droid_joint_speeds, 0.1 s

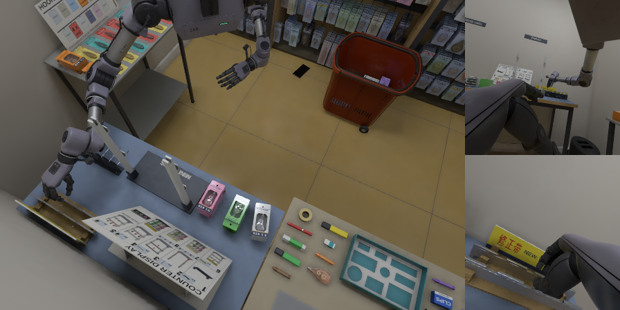R joints 6 49 82 1 -50 66, 524 -690 99, 31 -23 -92, 56 -74 37, 15, tips 15 32 124, 22 62 126, 5 62 126, -12 62 122, -31 63 109. L joints -60 14 138 100 -60 -55, 81 39 53, -16 -87 -46, -76 41 -50, 96, tips 15 12 123, 26 -105 124, 5 -106 125, -16 -106 122, -40 -102 103. Torso joints 429. Base. Camera 1053 -193 1072, -46 13 -88, 29 96 -1

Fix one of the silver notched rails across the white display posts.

[0.34, -0.12, -0.31, 0.36, -0.05, -0.87, 0.85, 0.000, 0.000, 0.000, 0.000, 0.000, 0.000, 0.000, 0.000, 0.000, 0.000, 0.000, 0.000, 0.000, 0.000, 0.000, 0.00, -0.01, 0.00, -0.01, -0.01, 0.01, 0.00, 0.000, 0.000, 0.000, 0.000, 0.000, 0.000, 0.000, 0.000, 0.000, 0.000, 0.000, 0.000, 0.000, 0.000, 0.000, 0.000, 0.000, 0.000, 0.00]
